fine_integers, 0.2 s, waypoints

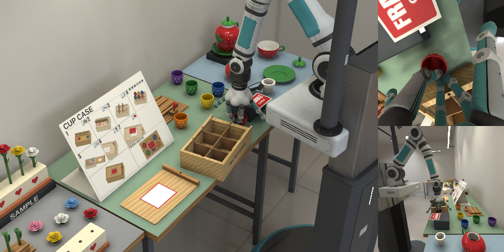R 401 75 59, 0 0 -100, -34 94 0, 1, tips 0 -8 146, 105 -34 136, 6 7 147, -6 6 148, -108 -35 133. Base. Camera -849 1550 1435, 58 -56 -59, -70 -71 -1
40060,7495,5941,-5480,30903,-32,116,0,-771,14605,10522,-3398,13596,617,652,14748,-636,645,14766,-10817,-3510,13324,0,0,0

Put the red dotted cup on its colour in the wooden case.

40004,7440,7563,-5479,30901,-38,0,0,189,14015,10122,-3298,13896,-179,-280,14009,254,-285,14018,-10217,-3310,13824,-3,4,-2
